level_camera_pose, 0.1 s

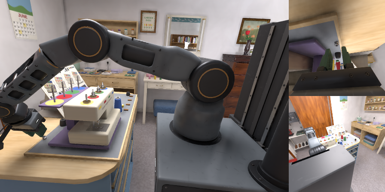R -413 338 478, 2 87 50, -100 0 4, 28. Base. Camera 406, 2 33 94, 100 -5 0
R397584370502587550400500504028 B500500500

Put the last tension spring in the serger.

R397590373502587550400500504028
